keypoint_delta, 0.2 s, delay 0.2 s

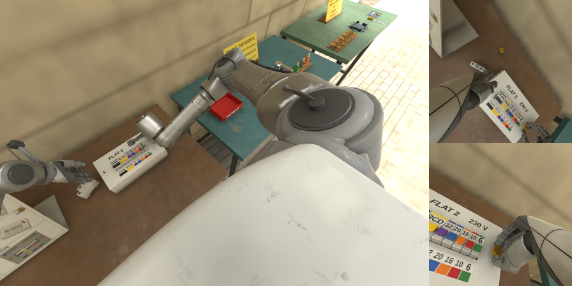R -303 682 443, -1 100 -1, -57 0 82, 17, tips 16 34 134, 26 68 135, 6 66 134, -11 45 61. L -448 565 284, 54 45 71, 53 -84 13, 40, tips 30 -104 101, 29 -155 104, 5 -166 111, -19 -156 105. Base. Head -43 58. Camera 759, 0 85 52, 100 0 0

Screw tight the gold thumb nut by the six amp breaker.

R497500497476501510527500493t500513496i498493498m500496499r500501499 L499500500503497500498504499t500500500i500500500m500501501r500500500 B500500500
